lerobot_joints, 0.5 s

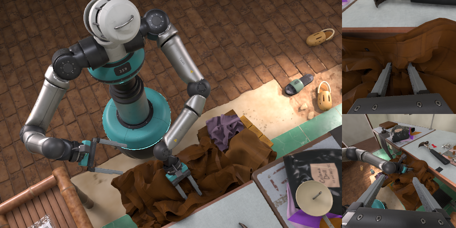R joints 36 52 -5 116 -82 82 -6, 413 -150 932, 36 75 -55, 79 -56 -24, 80. L joints 65 14 -86 77 19 -75 -96, 589 32 693, 72 16 -67, 19 -98 -3, 42. Torso joints 67. Camera 898 -113 2144, -41 14 -90, 45 89 -7
{"right_j1.pos": 35.7, "right_j2.pos": 51.9, "right_j3.pos": -5.1, "right_j4.pos": 115.7, "right_j5.pos": -81.8, "right_j6.pos": 82.3, "right_j7.pos": -5.8, "right_grip.pos": 100, "left_j1.pos": 65.5, "left_j2.pos": 13.8, "left_j3.pos": -86.0, "left_j4.pos": 76.7, "left_j5.pos": 19.2, "left_j6.pos": -74.7, "left_j7.pos": -96.2, "left_grip.pos": 53, "t1.pos": 66.5}

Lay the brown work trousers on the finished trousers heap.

{"right_j1.pos": 36.0, "right_j2.pos": 51.8, "right_j3.pos": -5.4, "right_j4.pos": 115.3, "right_j5.pos": -81.8, "right_j6.pos": 82.4, "right_j7.pos": -5.9, "right_grip.pos": 100, "left_j1.pos": 64.2, "left_j2.pos": 13.7, "left_j3.pos": -85.8, "left_j4.pos": 75.6, "left_j5.pos": 20.5, "left_j6.pos": -72.3, "left_j7.pos": -95.8, "left_grip.pos": 29, "t1.pos": 66.0}
